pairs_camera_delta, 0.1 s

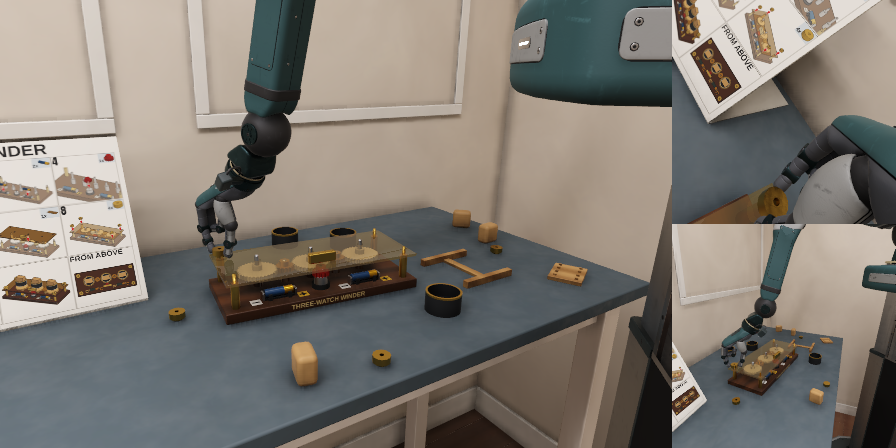R -205 41 852, 1 95 30, -81 -17 56, 15, tips 15 26 125, 15 67 126, 6 45 70. Base. Camera 385, 1 -95 -31

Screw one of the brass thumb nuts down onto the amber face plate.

position x=+0 y=+0 z=+0 rotation rx=+0.1 ry=+0.1 rz=+0.0 grip=-3 thumb thumb_x=-12 thumb_y=+3 thumb_z=+0 index index_x=+12 index_y=-3 index_z=+0 middle middle_x=+0 middle_y=+0 middle_z=+0 | base forward=+0 left=+0 turn_left=+0.0
